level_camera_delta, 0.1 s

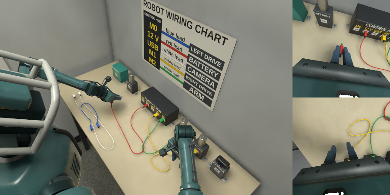R 136 822 436, -1 100 -1, -60 1 80, 34. L -173 852 877, 56 71 43, 60 1 -80, 12. Base. Camera 954, 0 70 72, 100 0 0

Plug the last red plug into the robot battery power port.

R500500500500500500500 L500500500500500500488 B500534500
